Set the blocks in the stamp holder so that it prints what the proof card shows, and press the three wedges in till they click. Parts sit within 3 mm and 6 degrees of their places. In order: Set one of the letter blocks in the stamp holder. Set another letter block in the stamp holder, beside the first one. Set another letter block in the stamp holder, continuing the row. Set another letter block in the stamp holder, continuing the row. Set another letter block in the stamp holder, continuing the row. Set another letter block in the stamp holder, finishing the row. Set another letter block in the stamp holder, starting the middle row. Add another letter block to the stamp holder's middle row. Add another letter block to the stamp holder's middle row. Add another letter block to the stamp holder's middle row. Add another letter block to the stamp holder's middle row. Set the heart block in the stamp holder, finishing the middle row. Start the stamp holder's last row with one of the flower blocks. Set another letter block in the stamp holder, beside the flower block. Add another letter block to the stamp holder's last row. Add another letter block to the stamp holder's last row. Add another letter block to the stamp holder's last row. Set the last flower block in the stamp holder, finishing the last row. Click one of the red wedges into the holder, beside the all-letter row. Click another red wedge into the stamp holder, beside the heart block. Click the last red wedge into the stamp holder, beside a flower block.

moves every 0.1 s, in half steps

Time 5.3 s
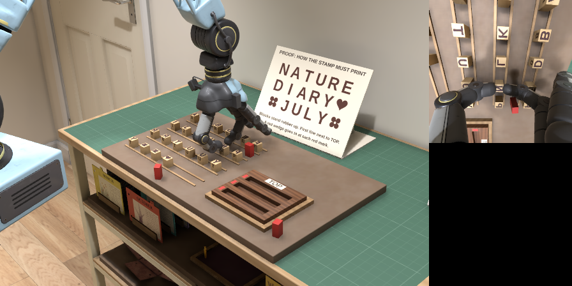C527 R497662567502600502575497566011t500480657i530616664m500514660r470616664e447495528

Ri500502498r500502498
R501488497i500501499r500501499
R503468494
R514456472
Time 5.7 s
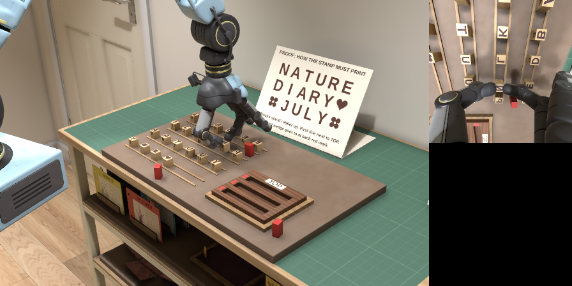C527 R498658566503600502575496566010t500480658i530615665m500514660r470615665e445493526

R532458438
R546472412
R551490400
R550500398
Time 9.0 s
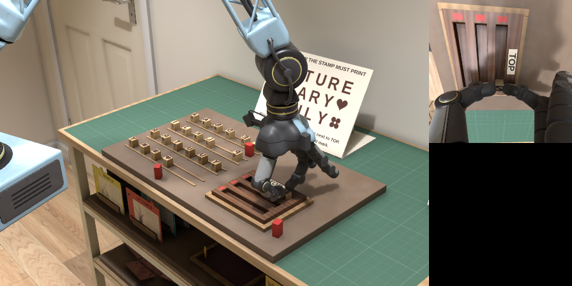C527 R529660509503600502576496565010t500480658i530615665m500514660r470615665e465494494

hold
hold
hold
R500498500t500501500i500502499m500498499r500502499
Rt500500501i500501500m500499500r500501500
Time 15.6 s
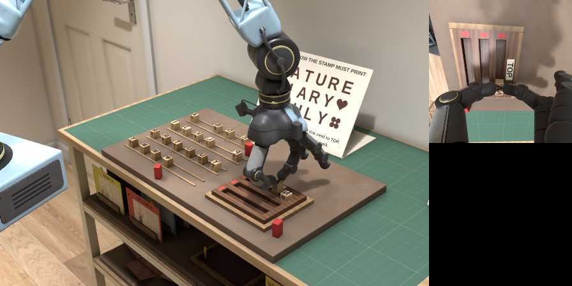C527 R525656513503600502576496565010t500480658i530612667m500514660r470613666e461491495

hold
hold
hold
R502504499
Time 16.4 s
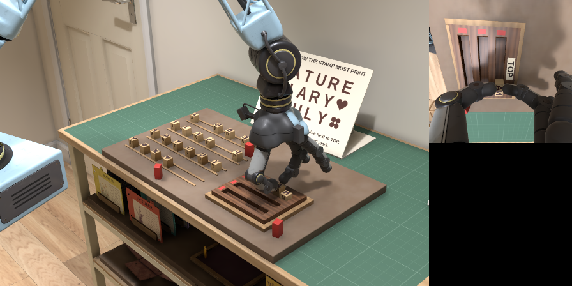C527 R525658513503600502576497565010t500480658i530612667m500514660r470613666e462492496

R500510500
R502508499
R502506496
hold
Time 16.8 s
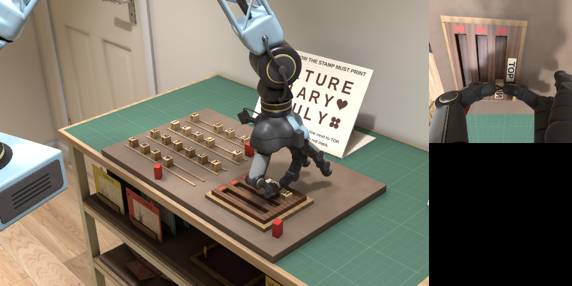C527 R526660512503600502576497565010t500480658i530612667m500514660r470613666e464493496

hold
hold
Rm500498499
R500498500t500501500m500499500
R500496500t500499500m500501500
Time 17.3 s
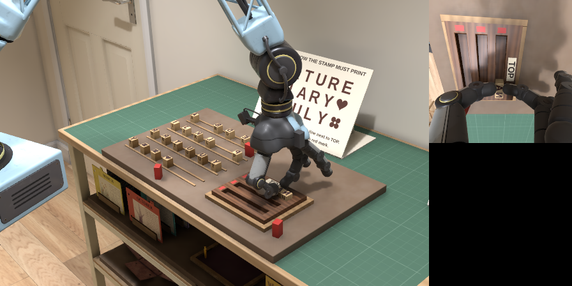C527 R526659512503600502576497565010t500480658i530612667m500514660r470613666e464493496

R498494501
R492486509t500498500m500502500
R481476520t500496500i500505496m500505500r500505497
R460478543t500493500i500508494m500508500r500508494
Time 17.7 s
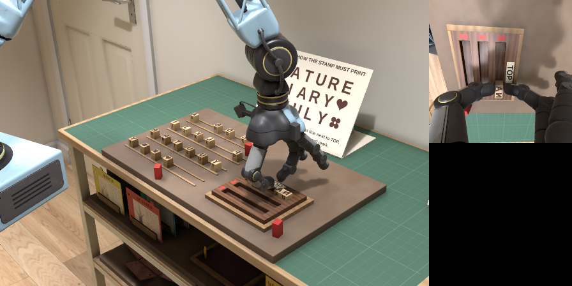C527 R523656515503600502576496565016t500478658i530614665m500517660r470615665e461491497

R442488563i500510493m500509500r500509493
R432496575t500496500i500508494m500506500r500507494
R427500578501500502500i500505496r500505496
R427500578
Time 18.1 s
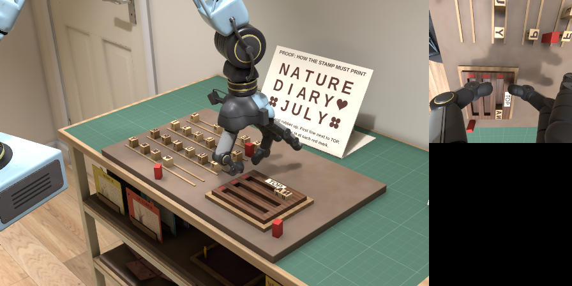C527 R510655529503600502576497565027t500473658i530624658m500524660r470623658e452488505

R430498579
R428498580
R427500578
R427500578
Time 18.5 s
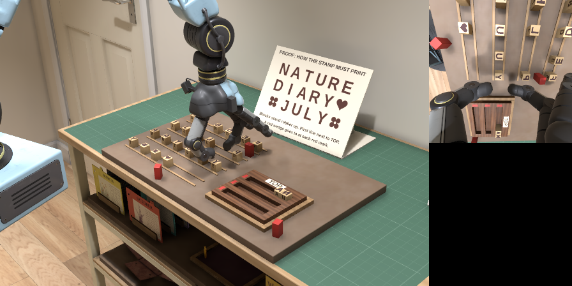C527 R493655548503600502576497565028t500473658i530624657m500524660r470624657e443486514

R427500578
R430498579
R430500579
R431502576
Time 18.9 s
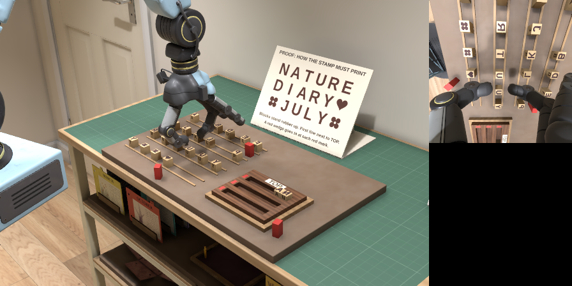C527 R479655562503600502576497565028t500473658i530624657m500524660r470624657e434486524

R435504572
R450510554
R469518534
R487514514
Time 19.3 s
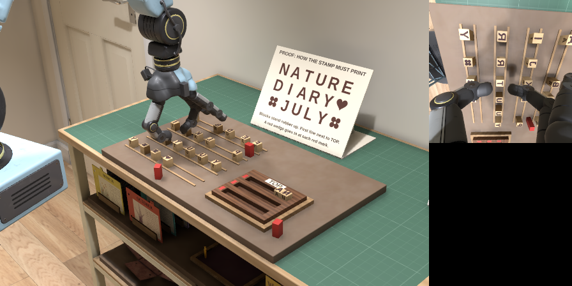C527 R468658575503600502576497565028t500473658i530624657m500524660r470624657e428487532

hold
R499500498
hold
R500502500t500504500m500498500
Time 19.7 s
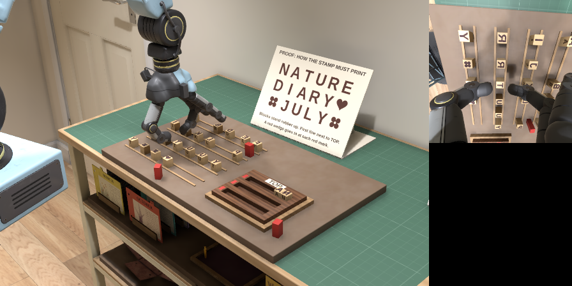C527 R468658575502600502576497565028t500473658i530624657m500524660r470624657e428488532

R502508499t500507500m500495500
R503516498
R503520498m500495500
R502516499t500503500m500495500
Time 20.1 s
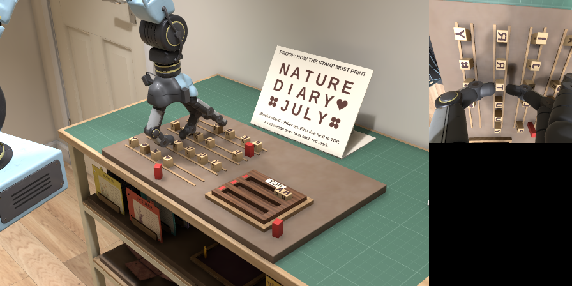C527 R468661574502600502576497565017t500479658i530624657m500519660r470624657e430490534

R502508499502500499500t500502500m500495500
R500504500t500503500m500495500
Rt500504500m500495500
Rt500500499m500499499
Rt500500499i500498501m500497498r500497502
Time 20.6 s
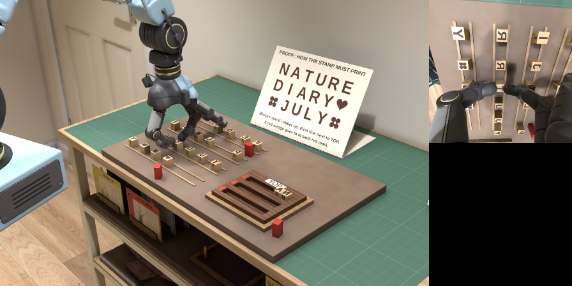C527 R468662574503600503576496565011t500481659i530624657m500516661r470624657e431490534

Ri500496503r500495504
Rt500501499i500496504m500497499r500494505
Rt500502499i500499501r500494505
R502496499i500501499r500493505
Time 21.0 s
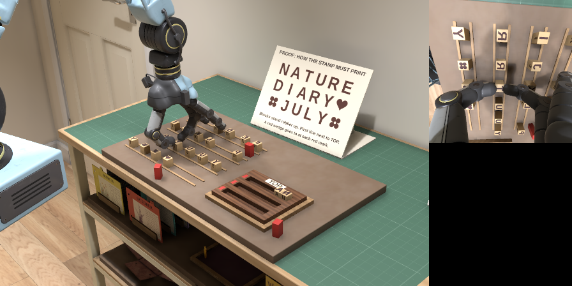C527 R468662574503600503576496565011t500480658i530618663m500515660r470618662e431490534

R502482499
R505468493
R524458473i500498501r500499501
R547460450i500497502
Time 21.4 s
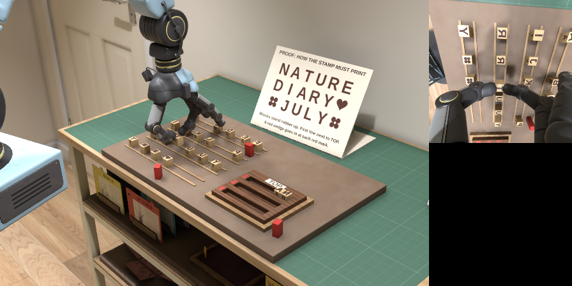C527 R470656572503600503576496565011t500480658i530618663m500514660r470613666e429487529

R563474432i500496503
R569490426i500496503m500497499
R569500424
R569502424
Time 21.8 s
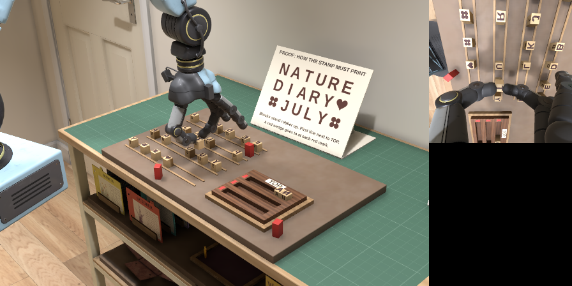C527 R484653557503600503576496565010t500480658i530613666m500514660r470613666e436484519

R569500424
R569500424
R568500422497500499500
R568500422
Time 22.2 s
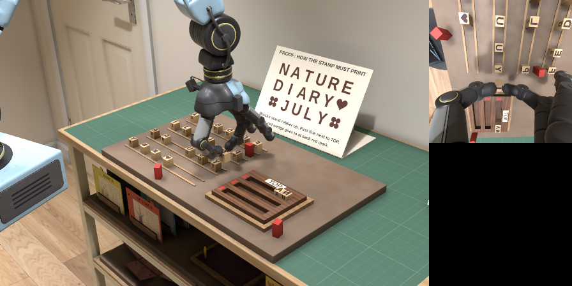C527 R499653541502600503576496565010t500480658i530613667m500514660r470613666e445485510

R569500424
R571500423
R568502425
R563504432
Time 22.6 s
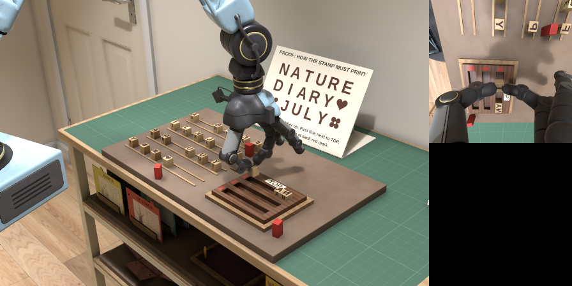C527 R515653524502600502576497565010t500480658i530613667m500514660r470613666e454487501

R547512448
R531514466
R513512486
R504504495
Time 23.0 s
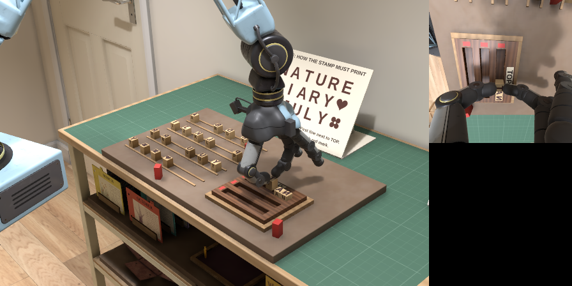C527 R522656516502600502576497565010t500480658i530613667m500514660r470613666e459490497

hold
hold
hold
R501502502
R503506501
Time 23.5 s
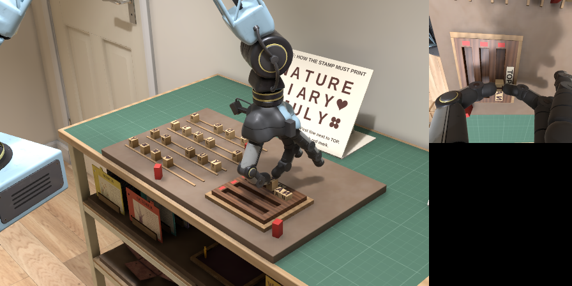C527 R522656516503600502576496565010t500480658i530613667m500514660r470613666e459490497

R503510501
R502512499
R500512500
R500510500
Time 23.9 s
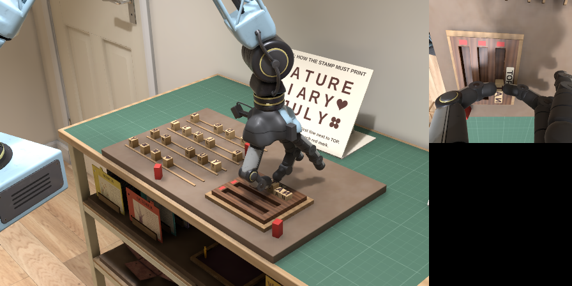C527 R523658516503600502576496565010t500480658i530613667m500514660r470613666e461492498

R502508499
R502506496
R501504497
hold
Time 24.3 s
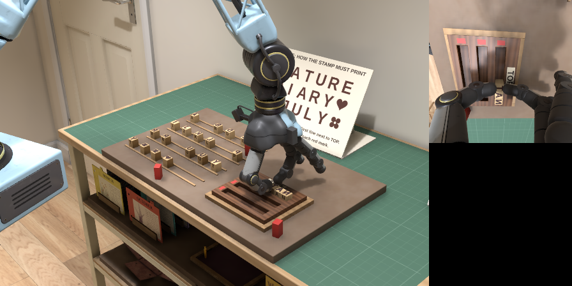C527 R523660516503600502576497565010t500480658i530613667m500514660r470613666e462492498

hold
hold
Rt500501500m500498499
R500498500m500499500
R500496500t500499500m500501500
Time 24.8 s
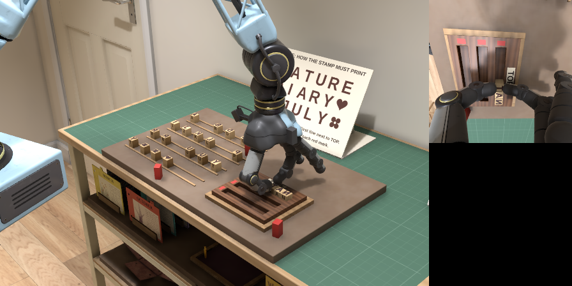C527 R523659516503600502576496565010t500480658i530613667m500514660r470613666e462492498

R498494501
R490484510t500498500m500502500
R477476525t500496500i500505496m500505500r500505497
R454480549t500493500i500508494m500508500r500508494
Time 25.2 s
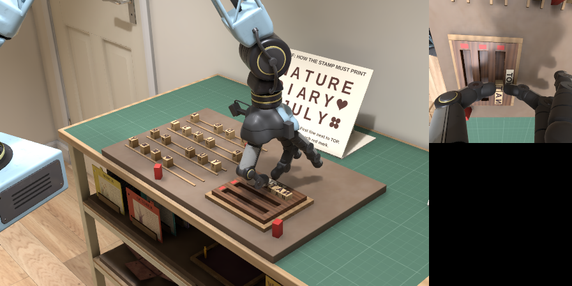C527 R521656518503600502576496565014t500479658i530613666m500516660r470614666e459490499

R436488569i500510492m500508500r500509493
R424496580t500496500i500508494r500506494
R420498582i500505496r500504496
R420500582r500503497
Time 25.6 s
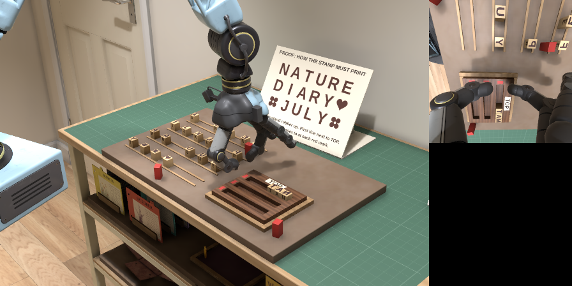C527 R505655534503600502576496565027t500473658i530624658m500524660r470622659e449487508

R420500582501500502500i500501499
R423502583
R426504576
R444512559i500502498
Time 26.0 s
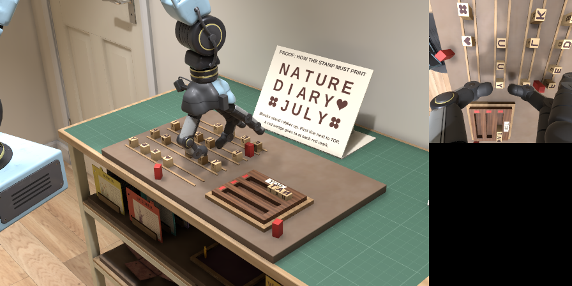C527 R488655551503600502576497565028t500473658i530623659m500524660r470624657e440486518

R465518536
R486514515
R496504505
hold
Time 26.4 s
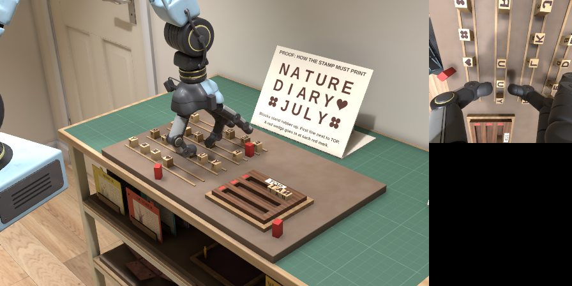C527 R484658556503600502576497565028t500473658i530623659m500524660r470624657e439487522

hold
R503510501t500502500i500502498m500498500
R504518502t500505500m500494500
R504520502t500505500
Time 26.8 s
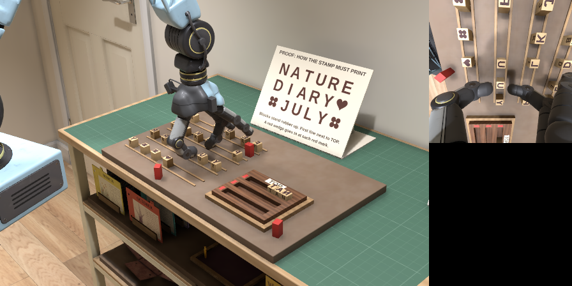C527 R484660556502600502576497565025t500474658i530622659m500522660r470624657e440488523

R501516502t500504500m500494500
R499510498t500503500m500494500
Rt500503500m500494500
Rt500503500m500494500
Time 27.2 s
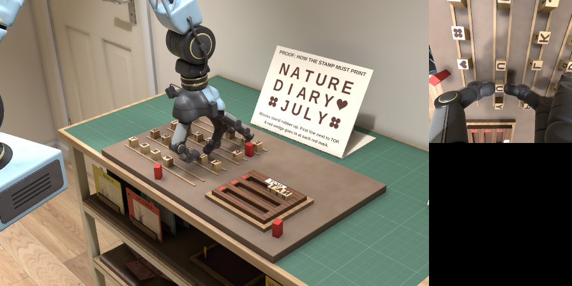C527 R484662556502600502576497565013t500478658i530622660m500515661r470624657e442490524

Rt500504500m500498500
Rt500501499i500502498m500497498r500498502
Ri500499500r500495505
Ri500498501r500493506
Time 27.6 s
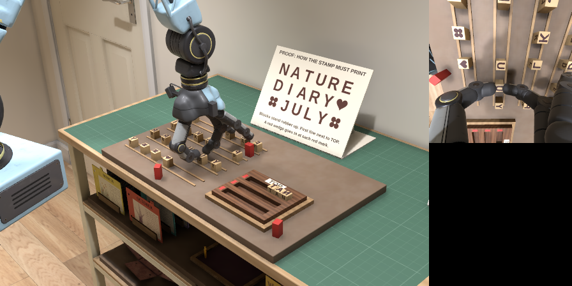C527 R484662556502600502576497565010t500480658i530621661m500514660r470623658e442489524

Ri500498501m500498499r500493506
R500498500i500501499r500497503
R502480499i500503498r500497502
R508462491
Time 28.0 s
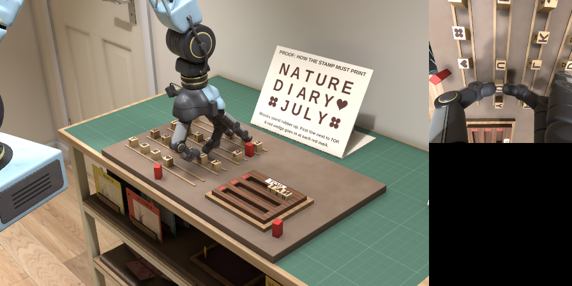C527 R484661556502600502576497565010t500479658i530614666m500513660r470618663e441489523

R530456467t500502499m500497499r500500499
R553462444
R569478426
R575492421
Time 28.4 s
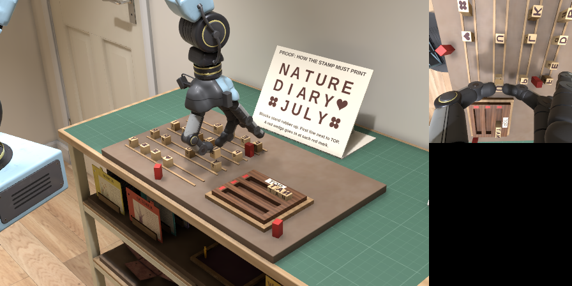C527 R494653546503600503576496565010t500479658i530618663m500513660r470612668e442485513

R575502418e541508463
R575502418
R575502421
R569504424
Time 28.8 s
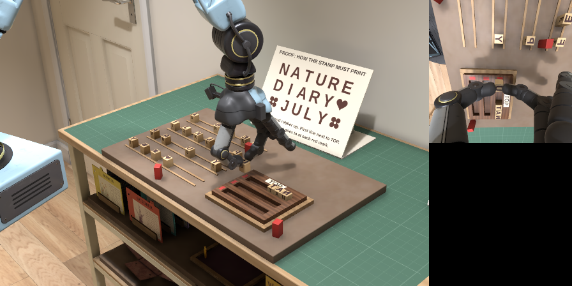C527 R510653529502600503576497565010t500479658i530618663m500513660r470612668e451487504

R554510442
R536516461499500498500
R518510483
R504504495
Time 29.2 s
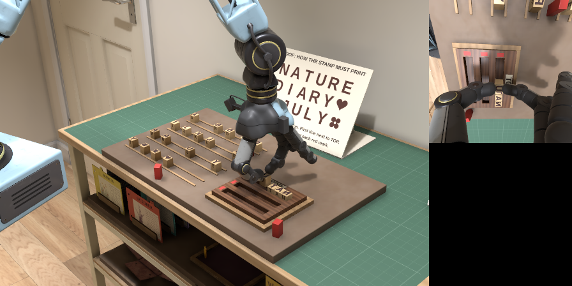C527 R519656520502600503576496565010t500479658i530618663m500513660r470612668e457490500

hold
hold
hold
R502504499
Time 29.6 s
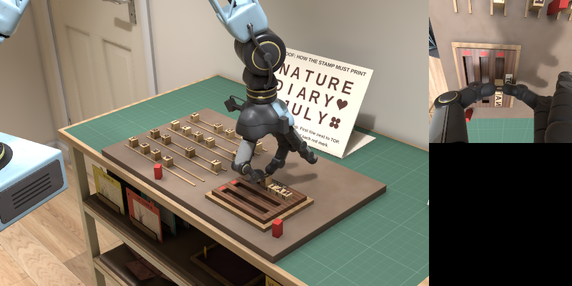C527 R519656520503600502576496565010t500479658i530618663m500513660r470612668e457489500

R502508499
R502512499
R502512499
R500510500
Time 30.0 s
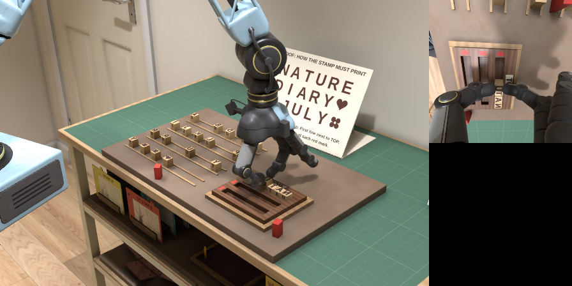C527 R520658520503600502576496565010t500479658i530618663m500513660r470612668e459491500

R500510500
R501510497
R502506496
hold
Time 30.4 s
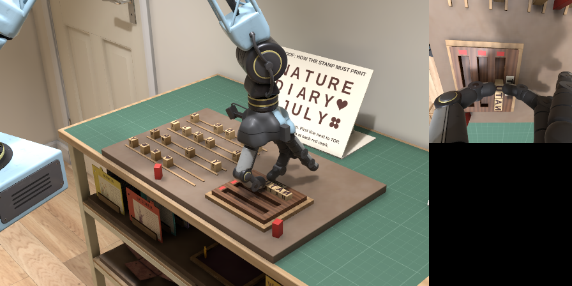C527 R520660519503600502576496565010t500479658i530618663m500513660r470612668e460492501

R500500500
hold
hold
Rt500501500m500499500r500503498
R500498500t500499500m500499500r500501500
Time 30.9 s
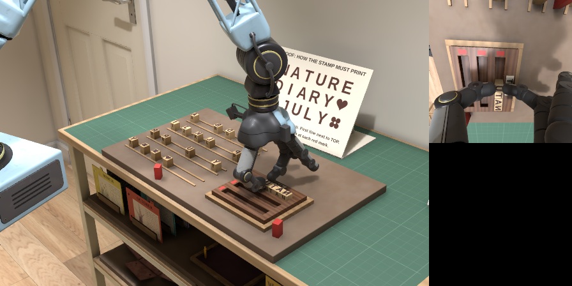C527 R520660519503600502576496565010t500479658i530618663m500513660r470612668e461492501

R500496500m500501500
R498494501
R491486508t500498500i500501499m500504500r500502499
R480478521t500495500i500504497m500508500r500507495
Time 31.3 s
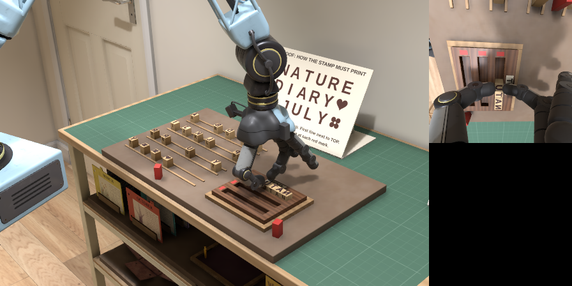C527 R520659520503600502576496565012t500478658i530618663m500514660r470612667e459491501

R458478544t500492500i500505495m500510500r500509493
R441486566t500495500i500505496r500509493
R430496579i500504496m500505500r500507494
R427500583t500501500
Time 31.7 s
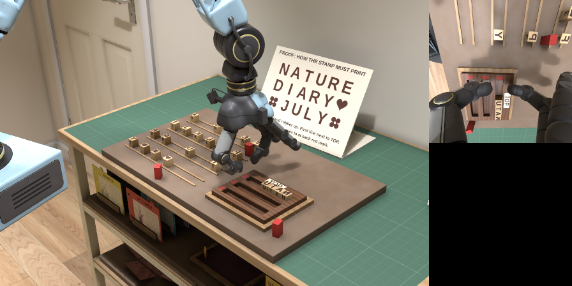C527 R508655532503600502576496565028t500472658i530621661m500524660r470622660e451487507

R426500581t500501500r500503497
R426500581i500505496
R428498580i500503497
R426498581i500504496r500503497
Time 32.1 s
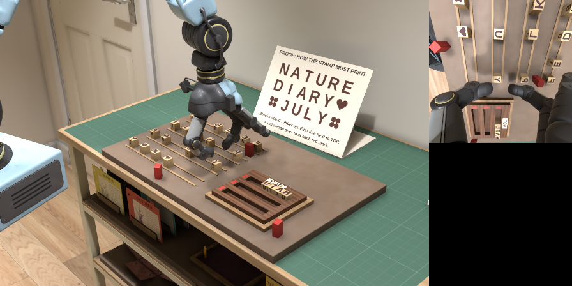C527 R494655547503600502576496565028t500473658i530623659m500524660r470622660e441486517

R426500581i500501499
R426500581i500501499
R426500581
R428500580
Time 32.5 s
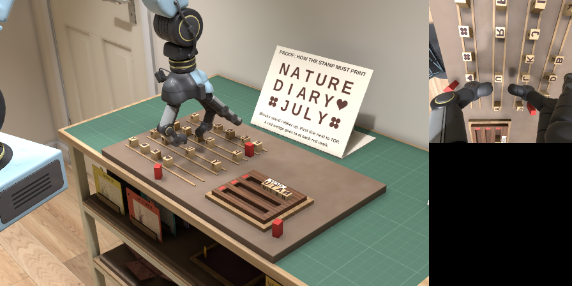C527 R476655567503600502576496565028t500473658i530624657m500524660r470622660e431486527

R430500579r500504496
R434504574
R449512556
R467518535r500503497
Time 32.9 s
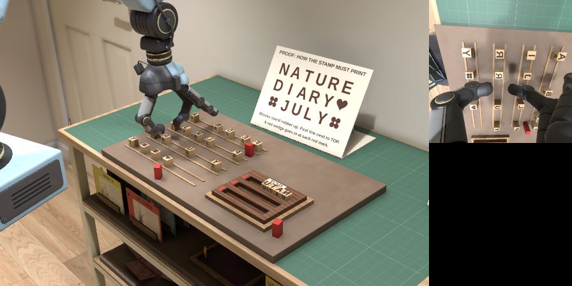C527 R463656581503600502576497565028t500473658i530624657m500524660r470622660e422488536

R486514515
hold
hold
Rr500503497
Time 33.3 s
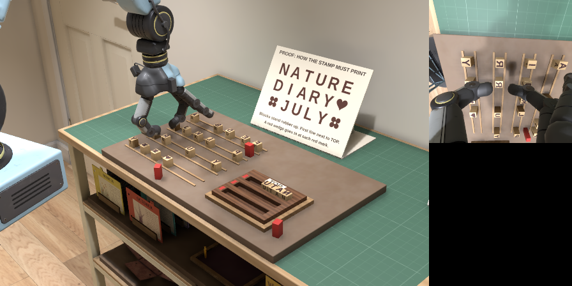C527 R460658584503600502576497565028t500473658i530624657m500524660r470621660e422489537

Rt500502500m500498500r500504496
R499508498t500505500m500495500
R500518496
R501520497t500504500m500495500r500504496
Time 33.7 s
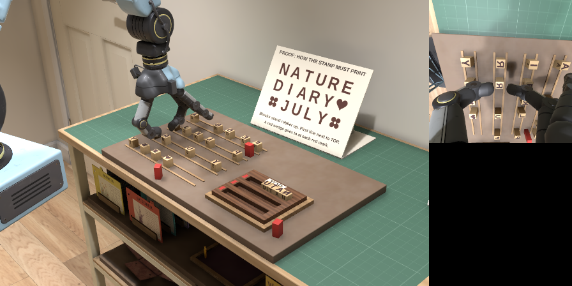C527 R460660583503600502576497565021t500477658i530624657m500521660r470620661e423490538

R500514500t500503500m500495500
R500508500t500503500m500495500
Rt500503500m500495500
Rt500504500m500495500
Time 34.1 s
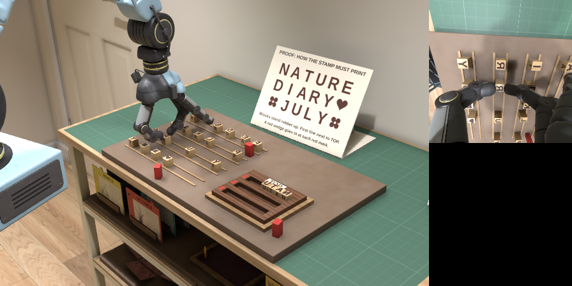C527 R460662583503600502576497565013t500480658i530624657m500516660r470620661e424491540

Rt500501500m500495500
Rt500500499i500498502m500497498r500504496
Ri500494505r500502499
Ri500493506r500501500
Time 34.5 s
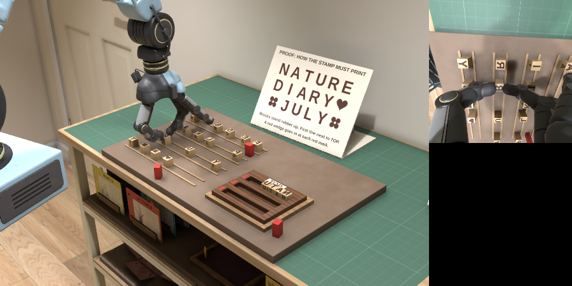C527 R460662583503600502576497565011t500480658i530623658m500514660r470619662e424491540

Rt500502499i500493506m500498499r500499500
R500498500i500494505
R501482497
R507466492
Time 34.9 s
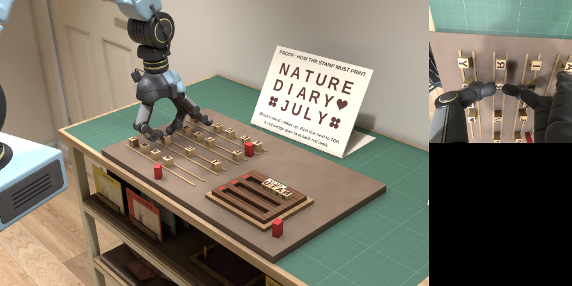C527 R460661583503600502576497565010t500480658i530615665m500514660r470614666e423490539

R527456471
R548460447
R564476431
R569492424
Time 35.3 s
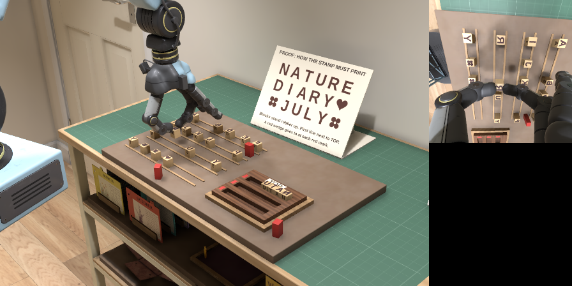C527 R469653573503600502576496565010t500480658i530614665m500514660r470613667e426485529

R573500422
R572500420
R572500420
R572500420
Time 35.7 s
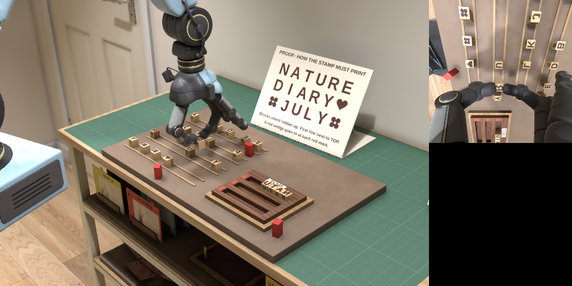C527 R483653559503600502576496565010t500480658i530614666m500514660r470613667e436485520

R573502422
R573500422
R570500421
R570500421
